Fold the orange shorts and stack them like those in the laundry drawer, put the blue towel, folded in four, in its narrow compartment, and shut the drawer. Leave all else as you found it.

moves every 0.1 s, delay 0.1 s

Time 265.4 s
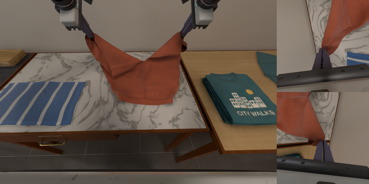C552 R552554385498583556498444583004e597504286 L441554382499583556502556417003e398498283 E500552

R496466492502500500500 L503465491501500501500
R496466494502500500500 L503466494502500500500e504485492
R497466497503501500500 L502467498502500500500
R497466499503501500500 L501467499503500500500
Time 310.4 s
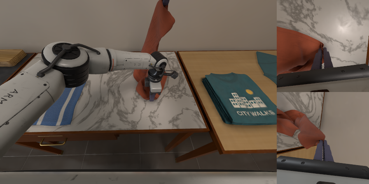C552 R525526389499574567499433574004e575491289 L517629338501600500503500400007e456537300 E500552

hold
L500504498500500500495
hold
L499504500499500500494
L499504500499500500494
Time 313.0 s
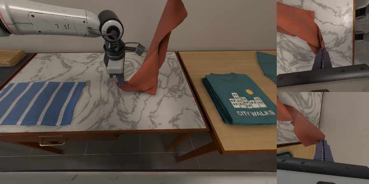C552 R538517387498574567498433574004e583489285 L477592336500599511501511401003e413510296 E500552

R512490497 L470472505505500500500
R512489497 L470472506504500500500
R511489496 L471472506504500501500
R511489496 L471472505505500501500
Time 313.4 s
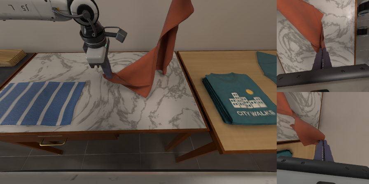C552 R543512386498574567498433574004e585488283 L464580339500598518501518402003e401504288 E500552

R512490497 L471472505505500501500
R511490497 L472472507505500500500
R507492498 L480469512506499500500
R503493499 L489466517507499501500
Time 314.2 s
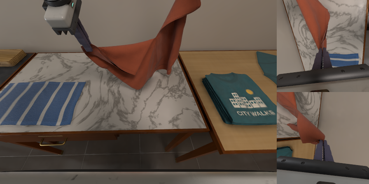C552 R549506384498574567498433574004e587487281 L449553350499594535501535406003e392496278 E500552

R501495499 L494465520508500500500
R501495499 L494465520508500500500
R501494498 L495464520507500501500
R501494498 L495464519507500501500
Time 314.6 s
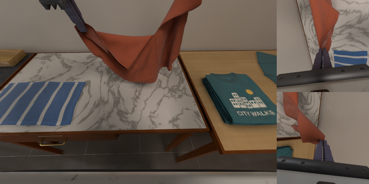C552 R549504383498574567498433574004e587486281 L446537359499589545501545411003e394493277 E500552

R501494499 L494465519508500500500
R501494499 L494464520508500500500
R501494498 L494464520508500500500e510489499
R502495498 L495464519508500500500
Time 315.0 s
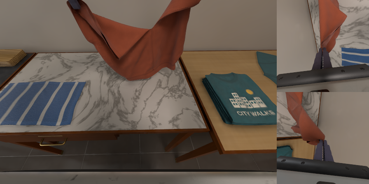C552 R550501383498574567498433574004e586485280 L444522367499584554501554416003e397490277 E500552

R502494499 L495464519508499501500
R501494499 L494464519507499501500
R501495499 L494465519507500500500
R501495499 L495467518508500500500
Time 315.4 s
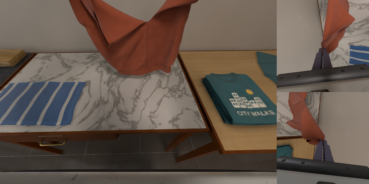C552 R550499382498574567498433574004e585485280 L442506375498578562501562422003e403486278 E500552

R501496499 L497479511
L499492504
hold
hold
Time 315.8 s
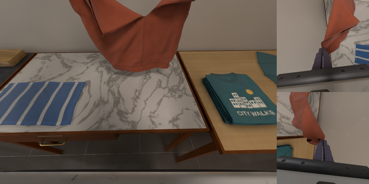C552 R551498382498574567498433574004e585484280 L441499379498575566501566425003e407484278 E500552

hold
hold
hold
hold
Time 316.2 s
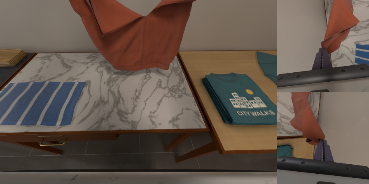C552 R551498382498574567498433574004e585484280 L441499379498575566501566425003e407484278 E500552

hold
hold
hold
hold
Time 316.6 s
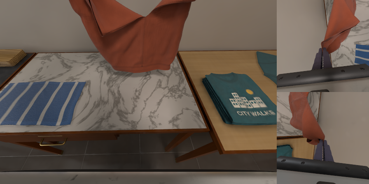C552 R551498382498574567498433574004e585484280 L441499379498575566501566425003e407484278 E500552

hold
hold
hold
hold
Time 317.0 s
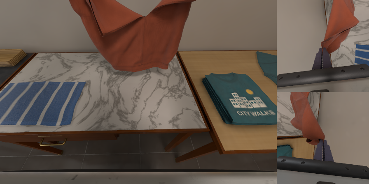C552 R551498382498574567498433574004e585484280 L441499379498575566501566425003e407484278 E500552

hold
hold
hold
hold
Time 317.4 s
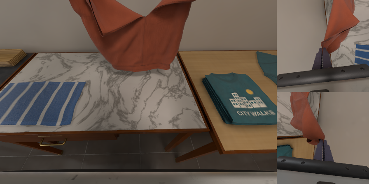C552 R551498382498574567498433574004e585484280 L441499379498575566501566425003e407484278 E500552

hold
hold
hold
hold
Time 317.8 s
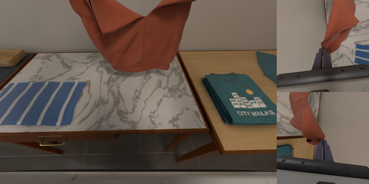C552 R551498382498574567498433574004e585484280 L441499379498575566501566425003e407484278 E500552

hold
hold
hold
hold
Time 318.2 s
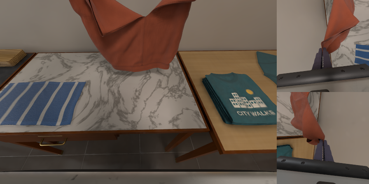C552 R551498382498574567498433574004e585484280 L441499379498575566501566425003e407484278 E500552

hold
hold
hold
hold
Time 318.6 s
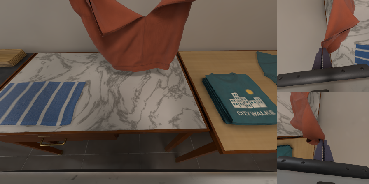C552 R551498382498574567498433574004e585484280 L441499379498575566501566425003e407484278 E500552

hold
hold
hold
hold
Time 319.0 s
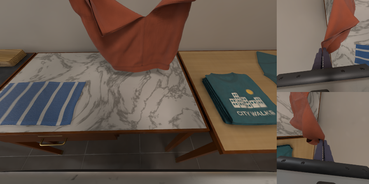C552 R551498382498574567498433574004e585484280 L441499379498575566501566425003e407484278 E500552

hold
hold
hold
hold
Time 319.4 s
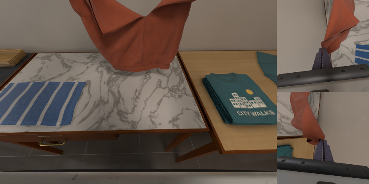C552 R551498382498574567498433574004e585484280 L441499379498575566501566425003e407484278 E500552

hold
hold
hold
hold
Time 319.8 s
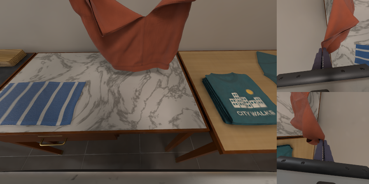C552 R551498382498574567498433574004e585484280 L441499379498575566501566425003e407484278 E500552

hold
hold
hold
hold
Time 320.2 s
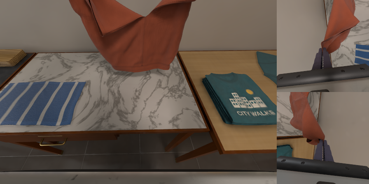C552 R551498382498574567498433574004e585484280 L441499379498575566501566425003e407484278 E500552

R504511497499500500500 L503510497500500500500
R507524494498500500500 L507522495499500500500
R509529494498500500500e520507495 L508527494498500500500
R509527492497501500500 L507526493498500499500
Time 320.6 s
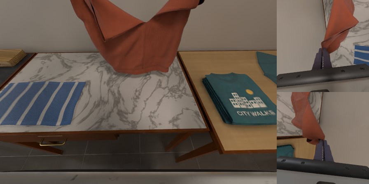C552 R553505381499575566498434575004e589486279 L443505378498575566501566425003e404485278 E500552

R503522484496500500500 L503522486497500499500
R498518477496500500500 L498518478496500500500
R496515474496500500500 L495515473495500500500
R496515473495500500500 L495515472495500500500e485500488
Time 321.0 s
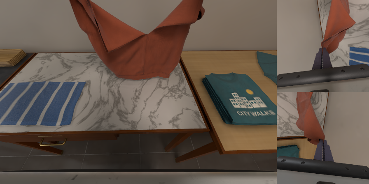C552 R553515373499578562498438578004e596488276 L444515371499578562501562422003e399488277 E500552

R496516473494500500500 L496516473495500500500
R496516473495500500500 L496516474495500500500
R496515474495500500500 L495515474495500500500
R496515474495500500500 L495515474495500500500
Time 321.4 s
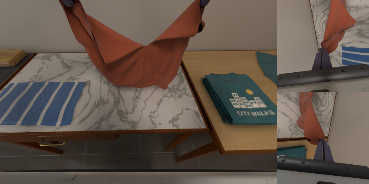C552 R552522362499583556498444583004e601489273 L441522360499582557501557418003e392489272 E500552

R495515474495500500500 L496516474495500500500
R496515473495500500500 L496516474495500500500
R496516473495500500500e507500493 L496515473495500500500
R496516474495500500500e506500493 L496515474495500500500
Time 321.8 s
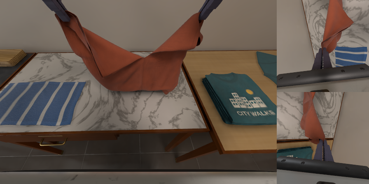C552 R550528350499586550498450586004e605490270 L439529348499586551501551414003e386492268 E500552

R497518476495500500500e506502495 L497518476494500500500
R499520478494500500500 L499521478494500500500
R500522480494500500500 L500522480495500500500
R500522480495500500500 L500521480495500500500
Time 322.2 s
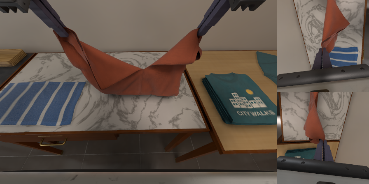C552 R549537340500590544498456590004e608491268 L439537338499590544501544410003e381494265 E500552

R500521479495500500500 L499521479495500500500e493504494
R500521479495500500500 L499521479495500500500
R499521480495500500500 L500521480495500500500
R499521480495500500500 L500522480495500500500
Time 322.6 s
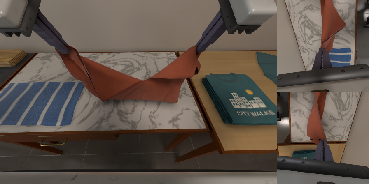C552 R549546331500593538498462593004e611494266 L438546329499592538501538408003e378497262 E500552

R500521480495500500500 L499521479495500500500
R500521479495500500500 L499521479495500499500
R499521479495500500500 L500521479494500500500
R499522481495500500500e504504498 L500522481494499500500
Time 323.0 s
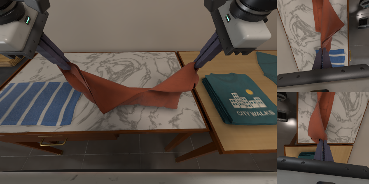C552 R548556322500595531498469595004e614497266 L438556320500595532501532405003e375501260 E500552

R501525487495500500500e503505500 L500525487496499500500
R501527493496500500500e503509503 L501528493497500500500
R501529497497500500500e502510505 L501529497497500500500
R502530498497500500500e502510505 L501529498497500500500
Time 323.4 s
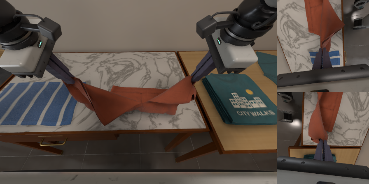C552 R548567318500597526498474597004e615500266 L438567315499597526502526404003e374504261 E500552

R502530497497500501500e502511504 L501530497497500500500
R501529496497500501500 L501530496497500499500
R501529496497500500500 L501529497497500499500e501507505
R501529497497499500500 L501529497497500500500e502506507
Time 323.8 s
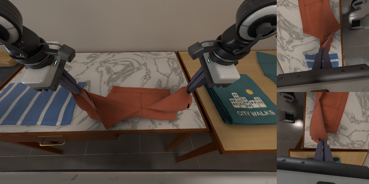C552 R549580316499598521499479598004e616505268 L439580314500598522502522402003e373508263 E500552

R501530497497499500500 L502529497e502508508
R501530497497500500500 L502530497497500500500e502508508
R502530499497500500500 L502530499e503509509
R503530502497500500500 L502531501497500500500e504509511
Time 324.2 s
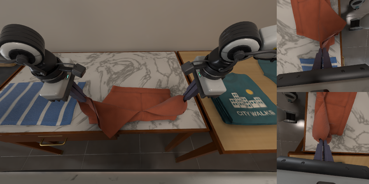C552 R549593315500599517498483599004e616509271 L439593313499598518502518402003e374511266 E500552

R503531502497500500500 L503531502497500500500e505508512
R503532502498500500500 L503531502497500500500
R503531502498500500500 L503531502497500500500
R502531502497500500500 L503531502497500499500
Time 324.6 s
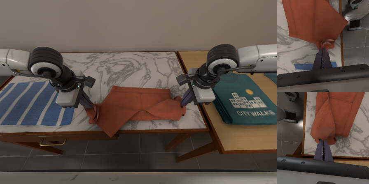C552 R551607316500599513498487599004e615515275 L441607314499599513502513401003e377516272 E500552

R502531502497500500500 L503531502497500499500
R503529502498500500500 L502529502
R502518501 L501518501499500500500
Re497498502
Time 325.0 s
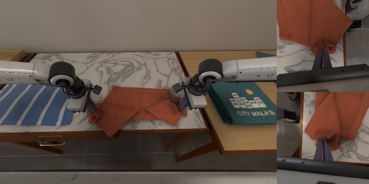C552 R552620317500600509498491600004e613521278 L442620314500600510502510400003e380521277 E500552

Le502497501
L500499500
R500500500499500500500
L500500500499500500500
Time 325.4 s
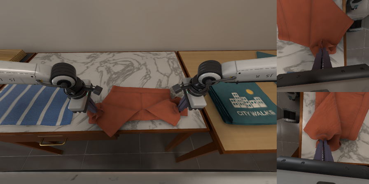C552 R552620317500600509498491600004e612520279 L442620315500600510502510400003e381521278 E500552

hold
hold
R500501500500500500510 L500501500500500500510
hold
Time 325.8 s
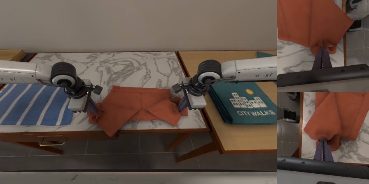C552 R552620317500600509498491600004e612520279 L442620315500600509502509400003e381521278 E500552

hold
hold
R500500500500500500513 L500499500500500500513
hold
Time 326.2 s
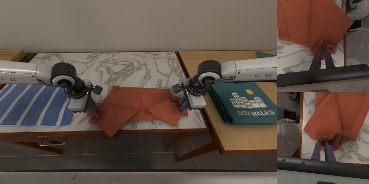C552 R552620317500600509498491600024e612520279 L442620315500600509502509400024e381521278 E500552

R500500500500500500513 L500500500500500500513
hold
R500498501500500500503 L500498500500500500503
R500489502 L500489502
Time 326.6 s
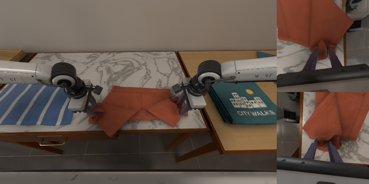C552 R552620317500600509498491600043e612520279 L442620315500600509502509400042e381521278 E500552

R500479504499500500500 L500479504499500500500
R500474505 L500475505
R500474506499500500505 L500474506498500500505
R500474506498500500500 L500474506
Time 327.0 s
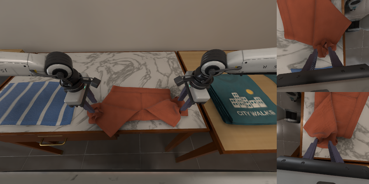C552 R552611319500600508498492600048e612517278 L442611316500600508502508400047e380518277 E500552

R500474505 L500474506
R500475505 L500475505499500500500
R499477507499501500505 L501477507498501500505e504488501
R496490513 L506490516
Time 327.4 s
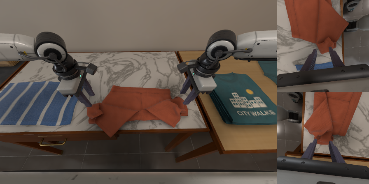C552 R552600321500600506498494600053e613513277 L442600319500600506502506400052e380514276 E500552

R494504520499500500500 L512505526499502501500
R493512522498501499500 L515512530498502501500
R492512522499501500504 L515512531499502500504
R492511522499501500500 L514511530500502499500
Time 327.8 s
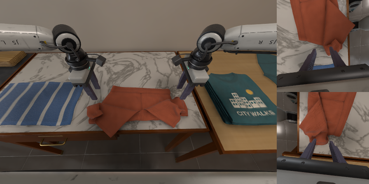C552 R549602329500600503499497600057e607514281 L447602329499600503499503400056e388514283 E500552

R492511523500500500503 L515511530500503500503
R492512523500500500500 L515511531499503500500
R493512522499501500500 L515511531499502500500
R493511522 L515511530500502500500
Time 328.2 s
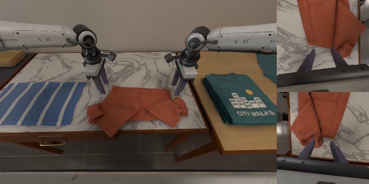C552 R546607339500600502500498600060e600517288 L453607343500600501495501400059e399518292 E500552

R492510522500501500504 L514511530500502500504
R492511523500501500500 L514511531500502500500
R493510521499501500500 L514510529500502500500
R496506513 L509506518
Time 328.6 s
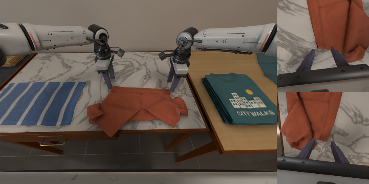C552 R543612349500600500501500600064e591522294 L460611356500600500492500400063e413524299 E500552

hold
hold
R500500500 L499500500
hold
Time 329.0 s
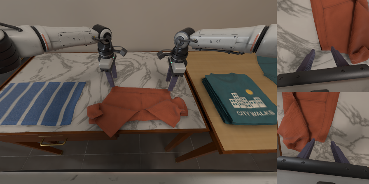C552 R542612351500600500502500600064e588524296 L461612359500600500492500400063e418527301 E500552

hold
hold
R501500500 L500500501
hold
hold
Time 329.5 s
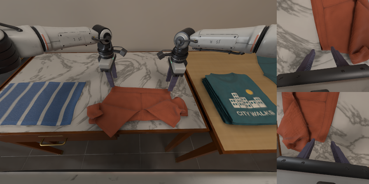C552 R542613351500600500502500600064e588524296 L461613359500600500492500400063e418527300 E500552

hold
R499506500e497499501 L499506500
R499512500 L499512500
R500516500 L500517500
R500519500 L501519500
